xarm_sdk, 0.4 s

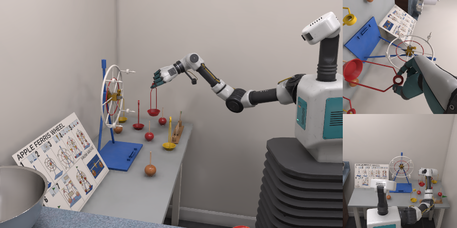R 672 -483 310, 76 -31 -58, 37 93 0, 13, tips 15 28 124, 17 66 125, 7 45 63, -10 42 56, -22 41 51. Base. Camera 604 1148 738, -2 -94 -34, -100 0 4
arm.set_servo_cartesian([672.0, -482.8, 309.8, -179.5, 54.9, 158.4])
arm.set_gripper_position(111)
arm.move_thumb(15.4, 27.7, 123.8)
arm.move_index(17.4, 65.7, 125.2)
arm.move_middle(6.8, 44.8, 62.8)
arm.move_ring(-10.2, 41.8, 56.4)
arm.move_little(-21.6, 41.2, 51.4)
base.move(0.0, 0.0, 0.0)

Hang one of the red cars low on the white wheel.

arm.set_servo_cartesian([696.9, -361.4, 306.7, -179.5, 54.8, 162.9])
arm.set_gripper_position(0)
arm.move_thumb(20.2, 58.7, 110.8)
arm.move_index(20.5, 34.4, 112.0)
arm.move_middle(6.8, 44.8, 62.7)
arm.move_ring(-10.1, 43.4, 55.7)
arm.move_little(-21.5, 41.8, 50.7)
